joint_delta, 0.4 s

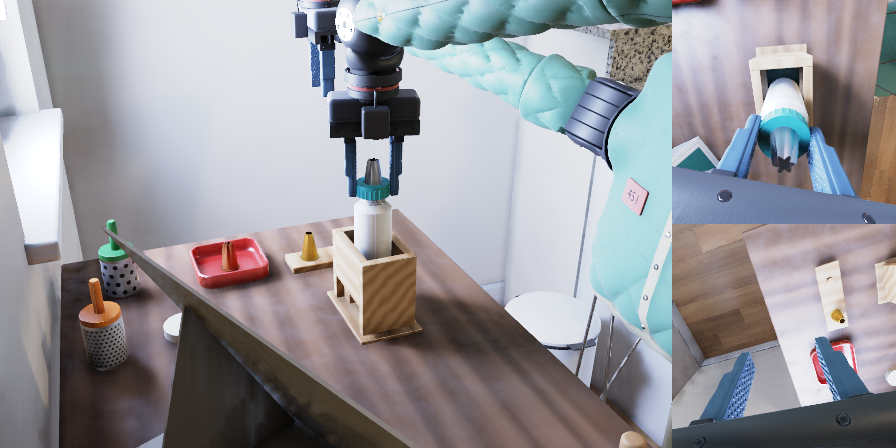R joints 116 55 -84 115 116 -107 63, 614 -252 261, 0 0 -100, -3 100 0, 58. L joints 138 29 -117 114 128 -76 148, 614 27 194, 0 0 -100, -98 21 0, 43. Torso joints 465. Camera 860 832 538, -21 -88 -43, -97 25 -2

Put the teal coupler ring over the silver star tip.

L496501505500497495479490
